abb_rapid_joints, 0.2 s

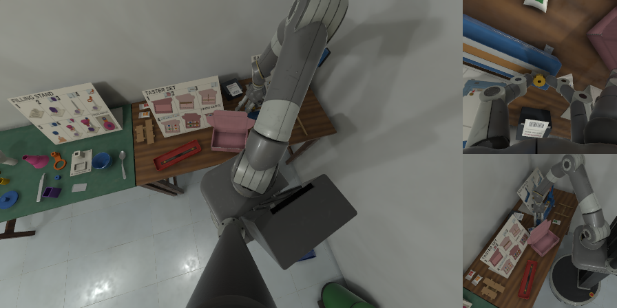R joints 55 45 20 109 -37 36 -121, 462 -319 104, 0 0 -100, -11 99 0, 23, tips 0 -25 176, 30 125 157, 0 22 178, -30 124 157. Torso joints 890. Camera -12 127 913, 31 -18 -93, -51 -86 0
MoveAbsJ [54.7,45.3,19.8,108.7,-37.2,35.9,-121.1], vmax, fine, tool0;
g_MoveTo 23.5;
Set_thumb [0.0,-25.2,175.5];
Set_index [30.3,124.6,157.1];
Set_middle [0.0,21.6,177.7];
Set_ring [-30.3,124.4,157.2];
Set_torso [889.5];

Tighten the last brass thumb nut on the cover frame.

MoveAbsJ [51.3,44.7,15.7,108.6,-31.3,34.6,-107.7], vmax, fine, tool0;
g_MoveTo 5.7;
Set_thumb [0.0,-16.0,171.9];
Set_index [30.3,116.9,163.7];
Set_middle [0.0,6.0,171.7];
Set_ring [-30.3,117.0,163.5];
